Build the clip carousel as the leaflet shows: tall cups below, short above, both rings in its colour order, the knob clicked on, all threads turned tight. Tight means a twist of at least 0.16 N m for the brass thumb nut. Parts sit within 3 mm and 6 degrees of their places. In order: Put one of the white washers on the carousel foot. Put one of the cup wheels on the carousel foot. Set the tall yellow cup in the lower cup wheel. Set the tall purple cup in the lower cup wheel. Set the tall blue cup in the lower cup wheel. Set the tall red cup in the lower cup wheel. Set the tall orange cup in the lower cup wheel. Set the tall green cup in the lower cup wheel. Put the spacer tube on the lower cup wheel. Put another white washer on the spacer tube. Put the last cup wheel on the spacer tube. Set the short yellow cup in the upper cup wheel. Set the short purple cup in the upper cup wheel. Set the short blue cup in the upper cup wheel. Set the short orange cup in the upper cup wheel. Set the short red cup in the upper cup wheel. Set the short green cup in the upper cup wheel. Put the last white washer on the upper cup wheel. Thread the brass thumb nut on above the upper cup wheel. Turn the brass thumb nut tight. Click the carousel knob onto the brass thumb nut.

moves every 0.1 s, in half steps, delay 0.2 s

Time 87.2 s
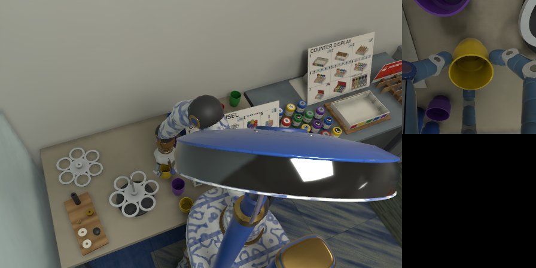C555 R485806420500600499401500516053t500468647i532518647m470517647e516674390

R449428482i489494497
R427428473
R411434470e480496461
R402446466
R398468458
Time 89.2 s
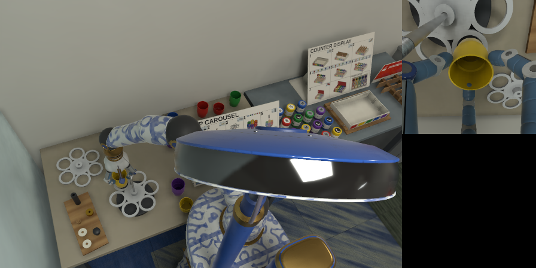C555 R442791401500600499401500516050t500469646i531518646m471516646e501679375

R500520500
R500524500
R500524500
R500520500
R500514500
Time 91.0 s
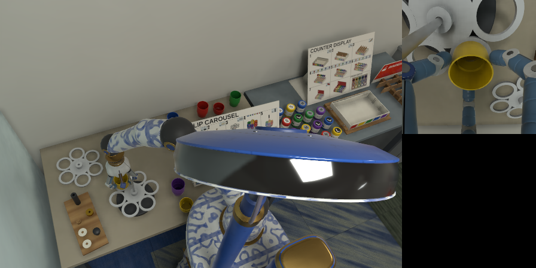C555 R442800401501600499402501518054t500467646i532519646m469517646e498683377

R527458517500504500500i504502500
R551456532500508500500
R572454541500510500500
R590464540500512500500
R599478532500514498500
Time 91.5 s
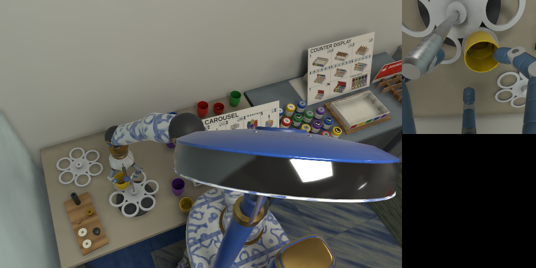C555 R448790405500600500402500521069t500457646i537522646m464521646e505676377

R607500514500516498500
R612520495498516498500
R611534477498514498500
R607540465500512498500
R592542462500510498500
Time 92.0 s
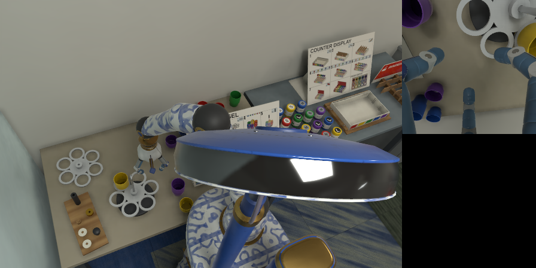C555 R474787410500600500406500533070t500457646i537522646m463521646e520666376

R579540465500508498500
R557534474
R537526480500502500500
R518516489
hold
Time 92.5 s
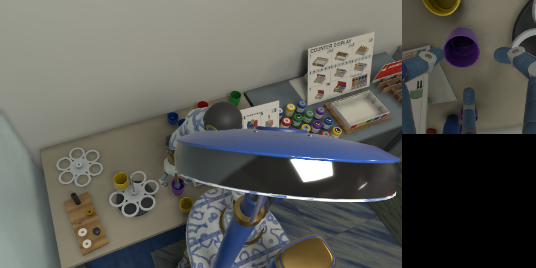C555 R496798402500600500409500541070t500457646i537522646m463521646e526663375

R500500500
hold
R500502500t500502500i498499500m502499500
R500516500t500505500i496498500m504498500
R500532500
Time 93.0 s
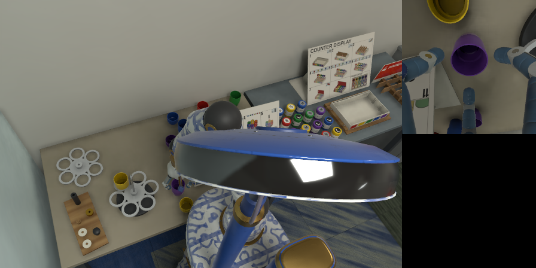C555 R499800400500600500409500541070t500457646i537522646m463521646e526664376

R498536502500498500500t500505500i496498500m504498500
R498528500t500505500i496497500m504497500
R500516500500500500500t500505500i496497500m504497500
Rt500504500i496497500m504497500
R500500500500502500500t500504500i496498500m504498500
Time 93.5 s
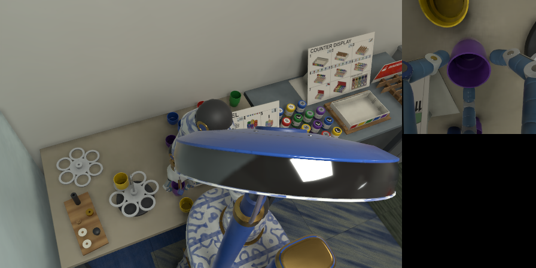C555 R498807400500600499409500540056t500465646i532518646m469518646e521668381

R500498500t500500501i499500500m501500500
R500486500t500503499i496498499m505498499
R498472498t500507498i491495497m509495497
R488454489t500509497i488493496m512493496
R475440479500498500500m511493496
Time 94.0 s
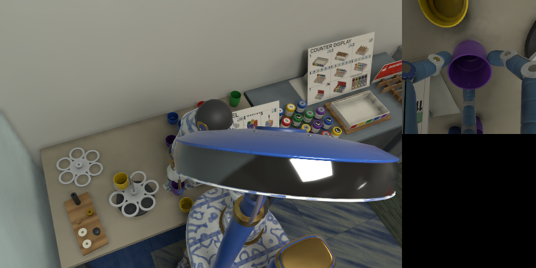C555 R498805401500600500409500541051t500467647i530517647m471517647e521668380

R457428472500496500500
R443426466500496500500i490494497
R428444457498496500500
R418464449498496500500
R416488448498496498500e463510480
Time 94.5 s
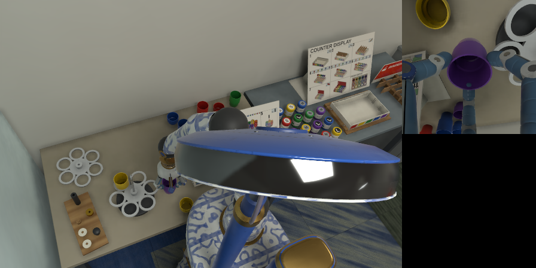C555 R488789394500600500408500539049t500468646i529517646m472516646e528661368

R424504449
R444514458500498500500
R465516473
R483510487
R494504496
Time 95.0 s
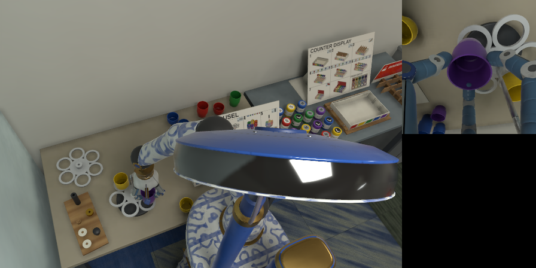C555 R470788382501600500407501537049t500468646i529516646m472516646e520663363

hold
R500500500500500502500
R500500500
hold
hold
